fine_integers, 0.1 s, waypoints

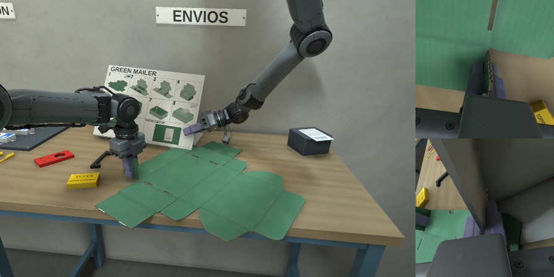R 418 -190 64, 30 87 -39, 73 -47 -49, 7. L 253 45 19, 1 -3 -100, -53 85 -3, 7. Base. Camera -491 109 435, 85 -36 -38, -38 -92 3
41759,-18999,6437,-19565,-6928,-8586,734,25254,4491,1911,-8686,30125,-444,656,0,0,0

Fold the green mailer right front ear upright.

42278,-20459,6241,-19699,-7265,-8784,31,25559,5491,1709,-8664,30252,9,18,-7,2,-3
